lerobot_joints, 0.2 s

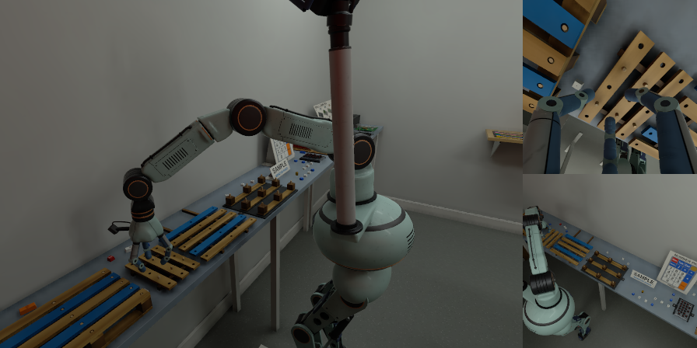R joints -52 59 60 -7 57 138, 394 519 865, 1 0 -100, 11 -99 0, 51, tips 0 -33 147, 29 17 147, -29 17 146. Torso joints 291. Base. Camera -295 964 1433, 51 -78 -37, -84 -54 -2
{"j1.pos": -51.5, "j2.pos": 59.1, "j3.pos": 59.5, "j4.pos": -6.7, "j5.pos": 57.0, "j6.pos": 138.4, "grip.pos": 36, "thumb_x.pos": 0.0, "thumb_y.pos": -33.5, "thumb_z.pos": 146.7, "index_x.pos": 28.7, "index_y.pos": 16.6, "index_z.pos": 146.8, "middle_x.pos": -28.7, "middle_y.pos": 17.0, "middle_z.pos": 146.4, "t1.pos": 291.1, "forward.pos": 0.0, "left.pos": 0.0, "turn_left.pos": 0.0}

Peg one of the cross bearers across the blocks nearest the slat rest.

{"j1.pos": -50.9, "j2.pos": 59.9, "j3.pos": 58.8, "j4.pos": -6.1, "j5.pos": 56.6, "j6.pos": 141.9, "grip.pos": 35, "thumb_x.pos": 0.0, "thumb_y.pos": -33.6, "thumb_z.pos": 146.7, "index_x.pos": 28.9, "index_y.pos": 16.5, "index_z.pos": 146.7, "middle_x.pos": -28.7, "middle_y.pos": 17.2, "middle_z.pos": 146.4, "t1.pos": 291.1, "forward.pos": 0.0, "left.pos": -0.1, "turn_left.pos": 0.0}
